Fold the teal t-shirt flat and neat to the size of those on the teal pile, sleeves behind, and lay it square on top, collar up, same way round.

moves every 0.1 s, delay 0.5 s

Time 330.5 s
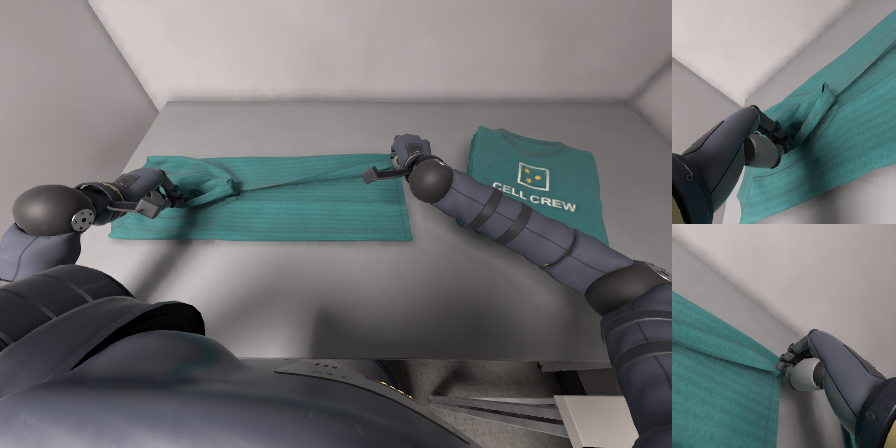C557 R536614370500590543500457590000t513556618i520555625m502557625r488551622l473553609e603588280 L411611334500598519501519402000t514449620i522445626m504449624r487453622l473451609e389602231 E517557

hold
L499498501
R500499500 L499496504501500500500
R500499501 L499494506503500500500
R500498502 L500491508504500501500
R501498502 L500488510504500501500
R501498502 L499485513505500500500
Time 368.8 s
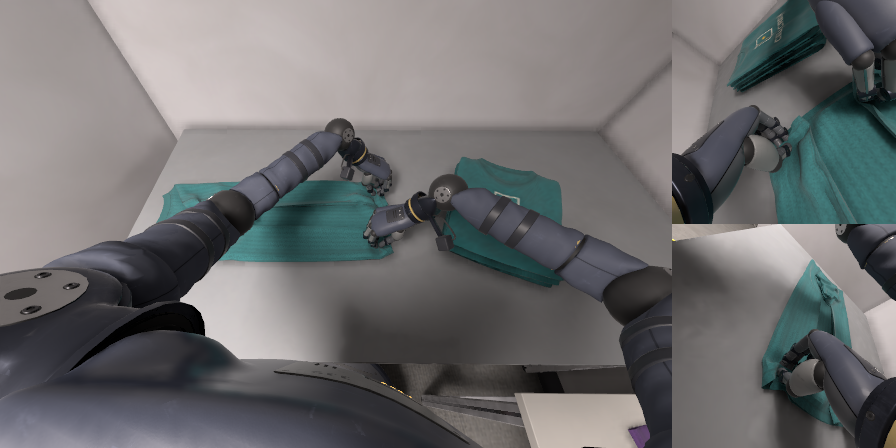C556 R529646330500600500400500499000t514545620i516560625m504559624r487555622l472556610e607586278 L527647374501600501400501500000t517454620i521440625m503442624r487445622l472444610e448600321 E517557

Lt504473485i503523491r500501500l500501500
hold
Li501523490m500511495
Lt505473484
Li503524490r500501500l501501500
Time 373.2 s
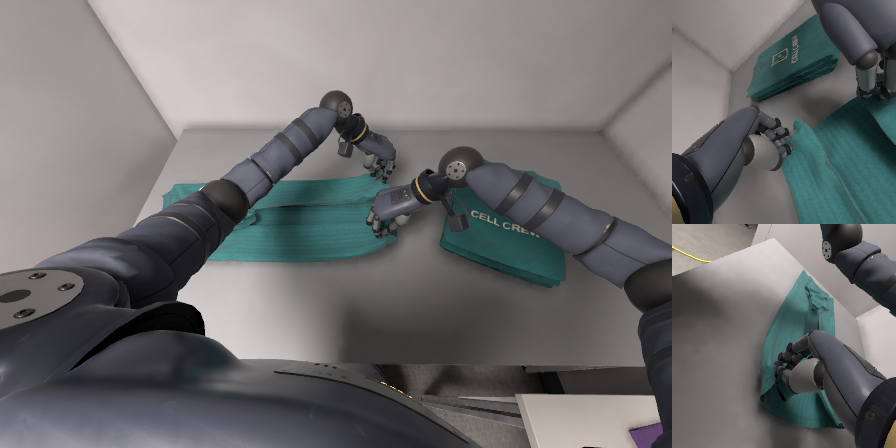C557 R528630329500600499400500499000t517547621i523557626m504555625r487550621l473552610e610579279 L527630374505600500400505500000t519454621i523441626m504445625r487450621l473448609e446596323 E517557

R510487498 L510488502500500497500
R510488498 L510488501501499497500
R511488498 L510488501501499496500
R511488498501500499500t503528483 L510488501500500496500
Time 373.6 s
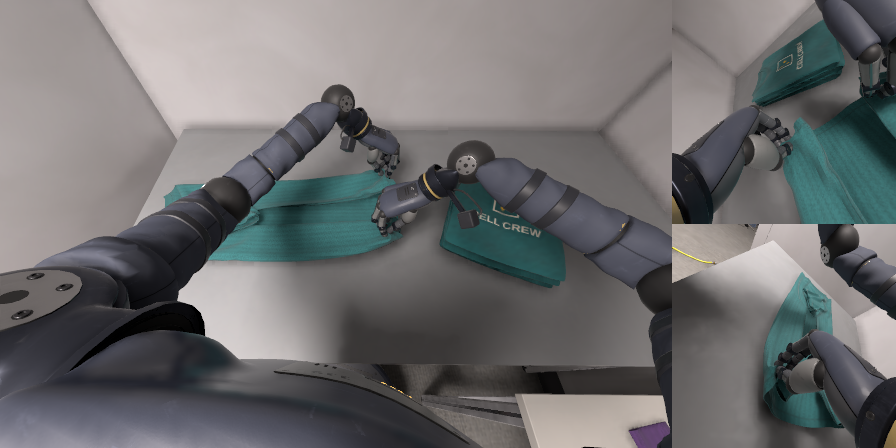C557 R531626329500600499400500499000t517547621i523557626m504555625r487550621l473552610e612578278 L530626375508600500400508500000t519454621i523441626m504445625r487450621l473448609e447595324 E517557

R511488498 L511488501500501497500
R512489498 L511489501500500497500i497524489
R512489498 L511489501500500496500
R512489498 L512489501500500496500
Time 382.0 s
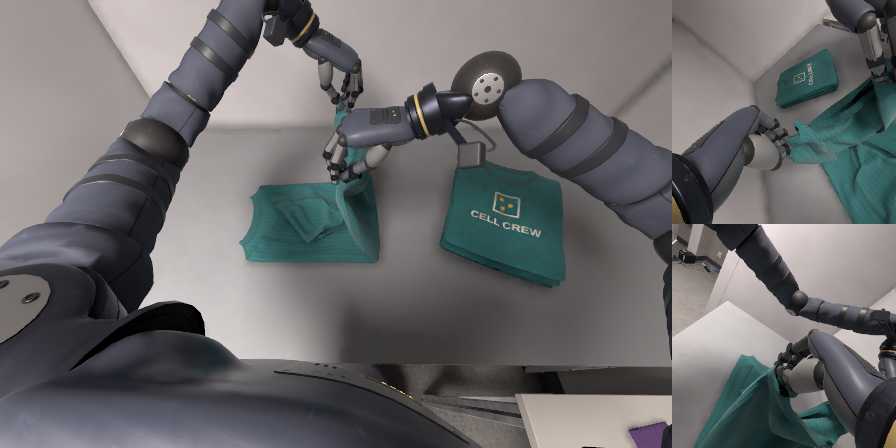C557 R501580326467594502406467506000t517548621i524557626m504555625r487549621l473552610e607562287 L500580377506600500400506499000t518453621i520441626m504445624r487450621l473448609e426571332 E517557

R473516501500499498500e478499512 L473516499500500495500
R473518500500500498500 L472519500499500495500
R474519501500500497500 L473520500499500495500
R474520501 L474521499500500495500
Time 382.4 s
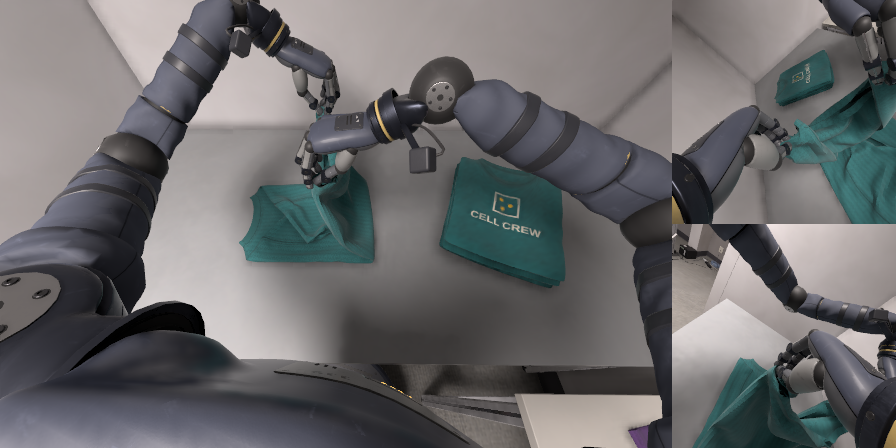C557 R490583326470596502405470506000t517548621i524557626m504555625r487549621l473552610e599561293 L489583377511599500401511500000t518453621i520441626m504445624r487450621l473448609e417574327 E517557

R476520501500500498500 L476521499500500495500
R479520500500500498500 L478521499500500496500
R481520501501499498500 L480521499500500496500
R482520501501499498500 L482521499500500496500
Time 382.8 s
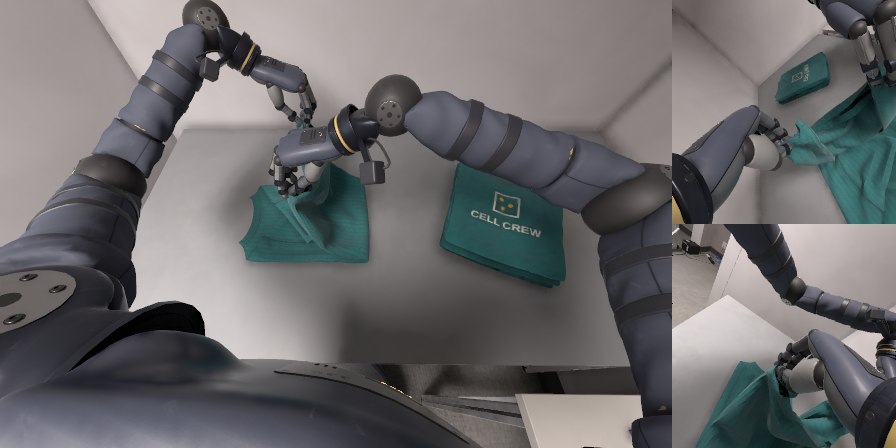C557 R478590327474597501404474505000t517548621i524557626m504555625r487549621l473552610e589560298 L477590376519598500402519500000t518453621i520441626m504445624r487450621l473448609e407579320 E517557

R483522501 L483521499500500497500
R484522501500500499500 L484522499500500497500
R485522501500500498500e482506502 L485523498500500497500
R486522502e484506501 L485523498500500497500
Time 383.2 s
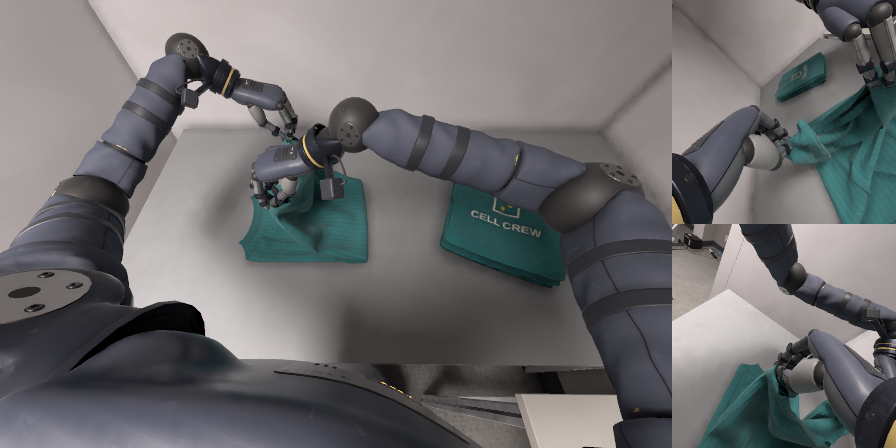C557 R469598327477597501403477505000t517548621i524557626m504555625r487549621l473552610e578563302 L468598376525597500403525500000t518453621i520441626m504445624r487450621l473448609e400583313 E517557

R487522501500500499500 L486522499500500497500
R488521501500499499500 L487522499500500497500
R490520501 L490521499500500497500
R491519501500500499500 L491520499500500497500
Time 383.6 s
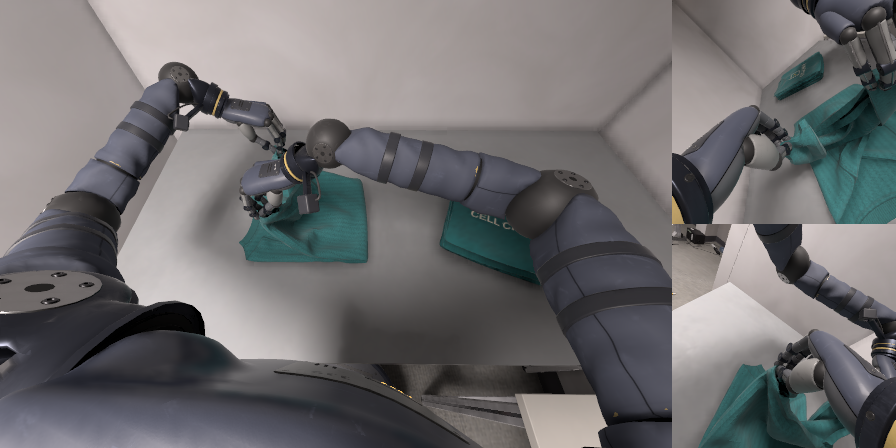C557 R461609327480598501402480504000t517548621i524557626m504555625r487549621l473552610e570568303 L459609375532595500405532500000t518453621i520441626m504445624r487450621l473448609e396587307 E517557

R491519501 L491518499
R492518500501500500500 L492518499500500498500e499503497
R493518500 L493518499500500498500
R494516501 L493517499500500498500
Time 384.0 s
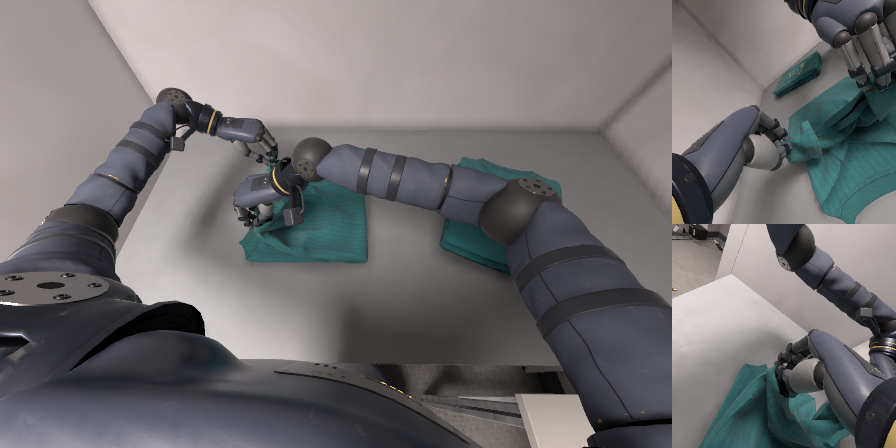C557 R455619328482598500402482503000t517548621i524557626m504555625r487549621l473552610e562572303 L453619375536593500407536500000t518453621i520441626m504445624r487450621l473448609e395590303 E517557

R495514500e491514495 L495514499
R496511500e494514494 L496511500500500499500
R498508500 L497509500
R499506500 L499506500
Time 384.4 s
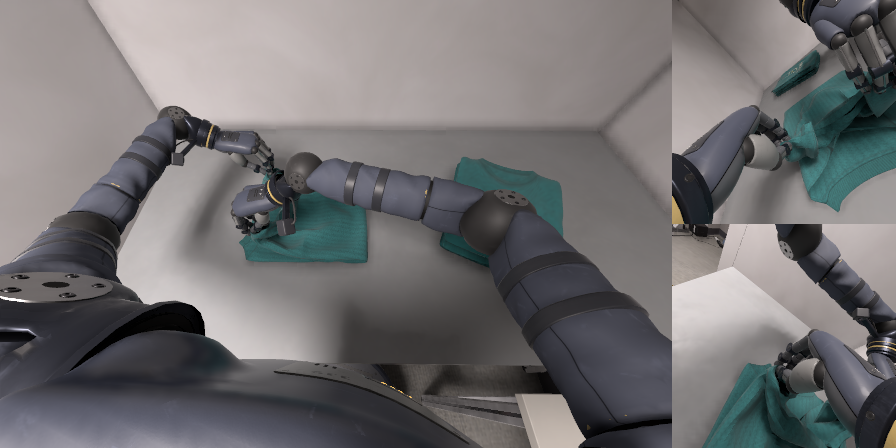C557 R451627328483598501402483503000t517548621i524557626m504555625r487549621l473552610e557576301 L450627374540592500408540500000t518453621i520441626m504445624r487450621l473448609e395592301 E517557

hold
R500501500
L500500499
hold
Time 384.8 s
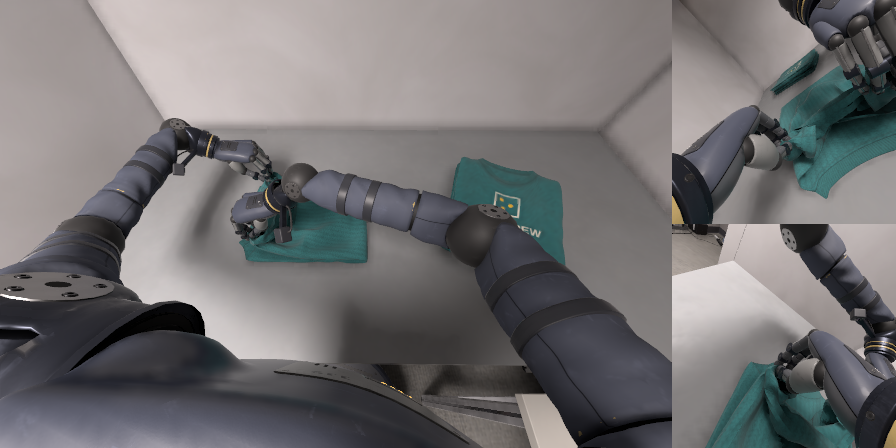C557 R449633329483598501402482503000t517548621i524557626m504555625r487549621l473552610e554582299 L448633374542591500409542500000t518453621i520441626m504445624r487450621l473448609e396594301 E517557

L500500500500500499500
hold
hold
R500502499500500501500 L500502501500500501500
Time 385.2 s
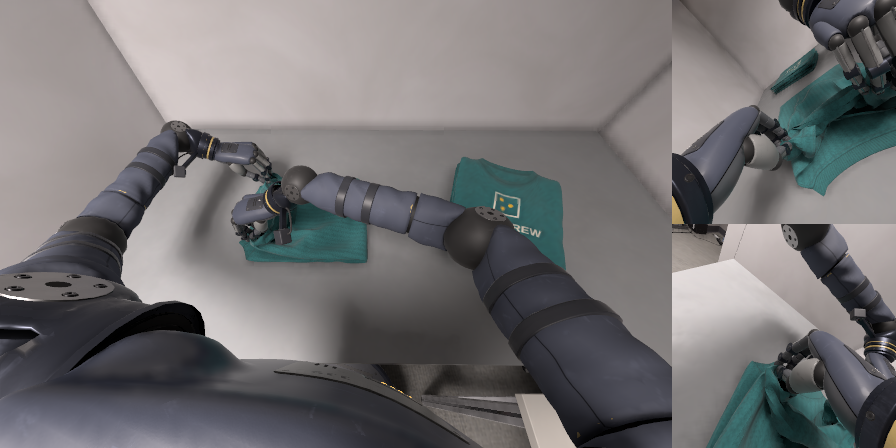C557 R449634329483598501402483503000t517548621i524557626m504555625r487549621l473552610e553583299 L447634374542591500409542500000t518453621i520441626m504445624r487450621l473448609e396595301 E517557

R500505497500500502500 L500504502500500503500
R500506497500500502500 L499505503500500503500
R499505497500500502500 L499505503500500503500
R499505497500500502500 L499505502
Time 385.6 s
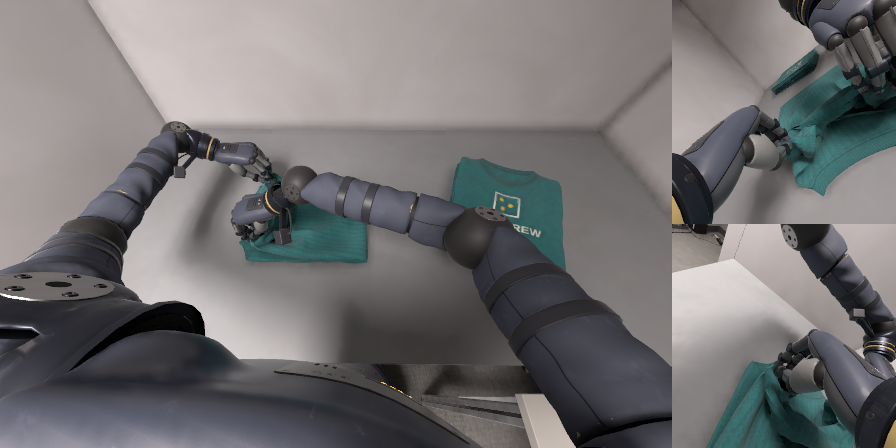C557 R449634329483598501402483503000t517548621i524557626m504555625r487549621l473552610e553583299 L447635374543591500409543500000t518453621i520441626m504445624r487450621l473448609e396595301 E517557

R499504497500500503500 L499505501500499502500
R499503498 L498503501500499503500
R499501498500500502500t503527484i496475489 L498502501500500503500
R498501498500500503500t502519490i496481492m501492496r500502501l500502500 L498501501500500503500t501481490i500520492m501507497r500498500l500498500
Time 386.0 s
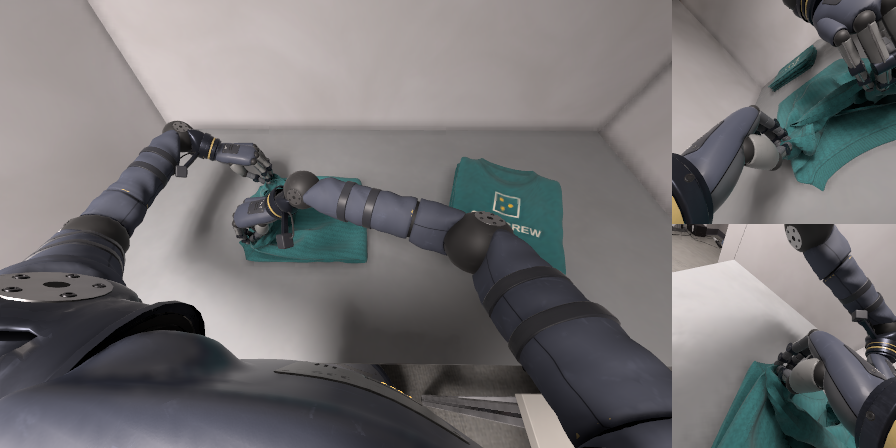C557 R448636328480598501402480503000t517548621i524557626m504555625r487549621l473552610e554585298 L447636375539592500408539500000t518453621i520441626m504445624r487450621l473448609e397595301 E517557

R498500499500500503500t500501500i498493497m501499499r500507501l500505500 L498501501500500503500t499499499i501508497m501500499r500494500l500495500
R498500499500500502500t499488503i500501499m500504500r501508500l500506500 L498500501500500503500t497511503i501501499m500496500r500491500l499492500
R498499500500501502500t500487504m500503500r500508500l499508500 L498500500500500504500t496514503i500499499m500495500r500492500l499492500
R498499500500501503500t500483503i500504499m500506500r500508500l499508500 L498500500500500504500t496516504i500496500m500493501r500493500l500494500
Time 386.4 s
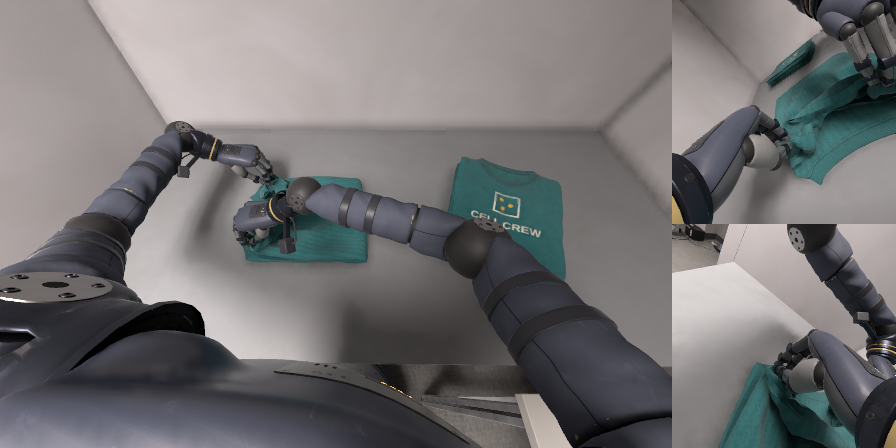C557 R448638327477597501403477503000t517548621i524557626m504555625r487549621l473552610e554587297 L446638376536593500407536499000t518453621i520441626m504445624r487450621l473448609e397595302 E517557

R498500500500500503500t500491501i500504500m500504500r500505500l500506500 L498500500500500503500t499510502m500495501r500495500l500494500
R497500500500500503500t500493500i500506500m500505500r500506500l501507500 L498500500500500503500i500495500m500495500r500495500l501494500
R496500500500500503500t500498500l501504500 L497500500500500503500
R496500500500500502500t500496500i500505500m500505500r500506500l500506500 L496500499500500503500t500503499i500496500m500496500r500496500l500495500
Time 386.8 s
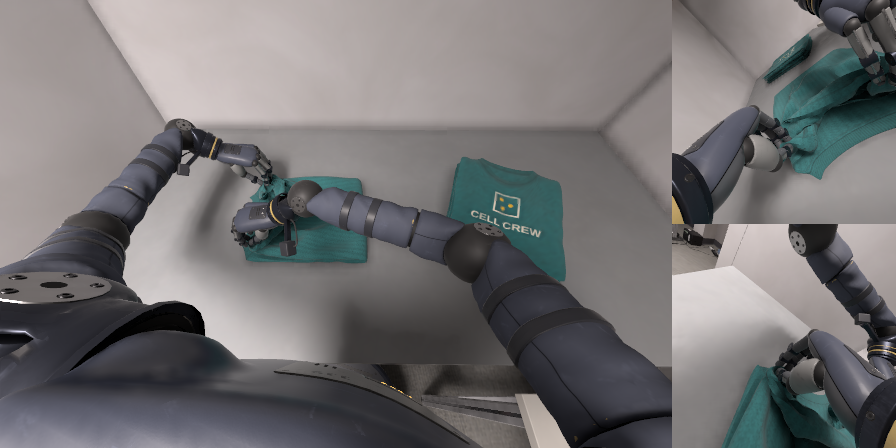C557 R447638326473596501404473503001t515542623i521558626m504558625r488556622l473557610e555589296 L445639376531595500405531499001t517459622i521442625m504443624r487443621l472442609e397594303 E517557

R496500500500500502500 L496500499500500503500l500497500
R496500500500500503500t500495500i500505500m500505500r500505500l500505500 L497500499500500503500t500505499i500495500m500496500r500495500l500495500
R496500500500500503500 L497500500500500503500m500497500
R497499500e500490506 L498500500
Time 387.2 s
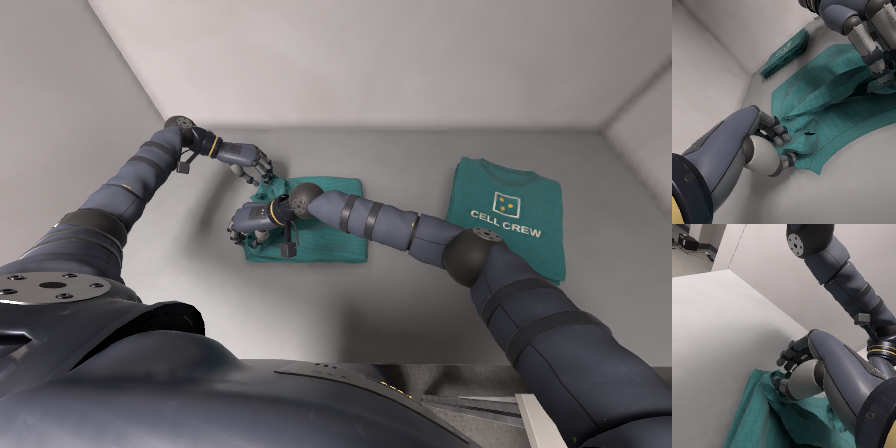C557 R445638326469595501405469503018t515529624i521563625m504563625r487563622l472565610e555591295 L444639376526596500404526499020t515471625i521436625m504436625r487436621l473434609e397593303 E517557

Re502477513 L499499500500500501500
Re501474514 Lt500500501
Re500475512
Re499476510
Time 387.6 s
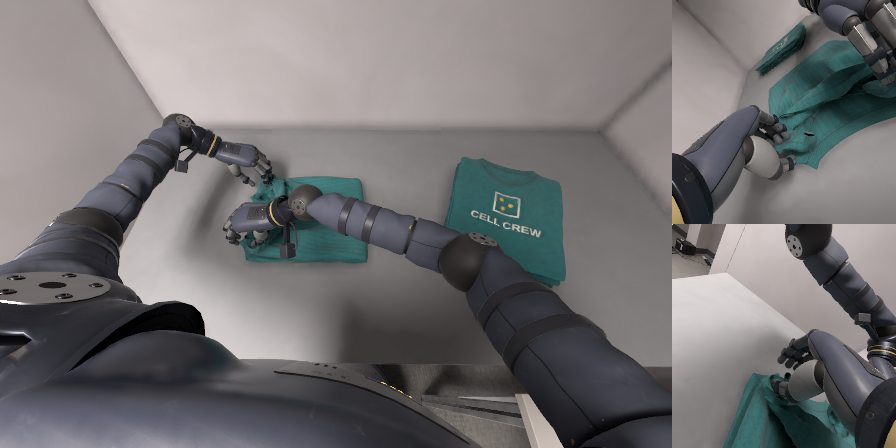C557 R443638326465594501406465503028t515525624i521568625m504568625r487569622l472571610e554593294 L442639376522598500402522499028t515475624i521432625m504432625r487431621l473429609e396592303 E517557

Re496478509
Re496480507
Re495482506
Re495484505
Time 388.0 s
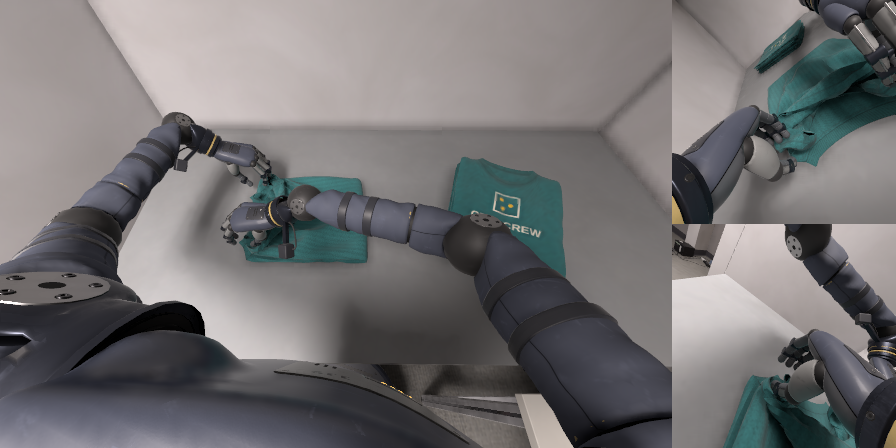C557 R443638326465594501407465503030t515524625i521570625m504570625r487570622l473572610e554586298 L441639376520598500402520499031t514476624i521430625m504430625r487430621l473427609e395592303 E517557

Re495486504
Rt500497500i500503500m500503500r500503500l500503500e497491502 Lt501503500i500498500m500497500r500497500l500498500
R498500500500500501500 L498500500500500502500
R496500500500500503500t500498500i500502500r500502500 L496501499500500503500r500498500
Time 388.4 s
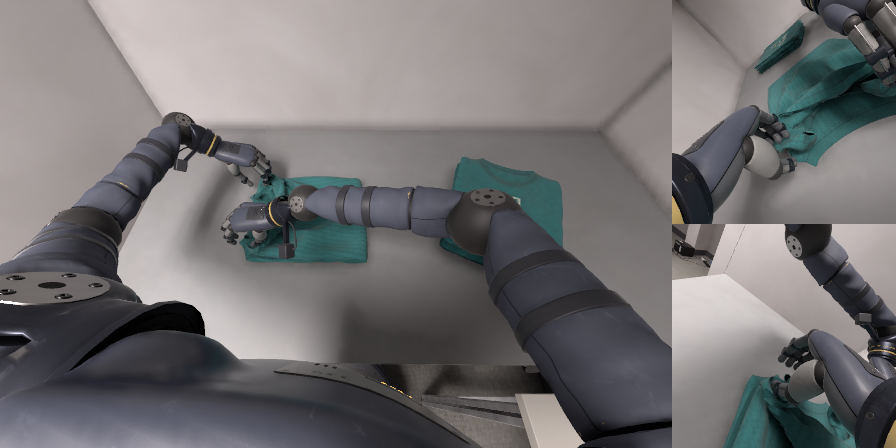C557 R443638326465594501407465503031t515524625i521570625m504570625r487570622l473572610e552576302 L441639376520598500402520499031t514476625i521430625m504430625r487430621l473427609e395592303 E517557

R494500500500500504500 L494501499500500503500
R493500501501500504500 L493501500500500504500
R490500500501500504500 L491501500500500504500
R489501500500500504500 L490501500500500504500
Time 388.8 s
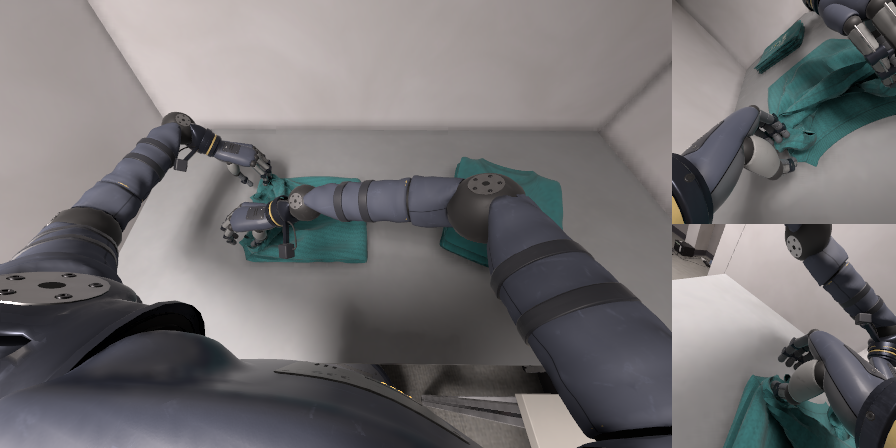C557 R443638327464593501407464503033t515523624i521571625m504571625r487572622l472574610e551570303 L441639376520598500402520499033t515477625i521429625m504429625r487428621l473427609e395592303 E517557

R489501501500500504500 L489502500500500504500
R490501501500500504500e494520491 L489502500500500503500
R490501501500500504500 L489502499500500503500
R492501500500500504500 L490502499500500504500
